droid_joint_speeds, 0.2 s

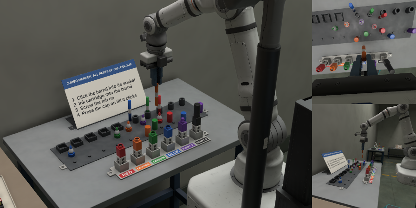R joints -9 16 106 0 58 5, 533 77 225, 0 -1 -100, 7 -100 1, 12. Torso joints 490. Base. Camera -820 907 1036, 74 -45 -49, -52 -85 -1

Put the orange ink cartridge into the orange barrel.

[-0.46, -0.24, 0.27, 0.00, -0.03, 0.46, 0.91, 0.000, 0.000, 0.000, 0.00]
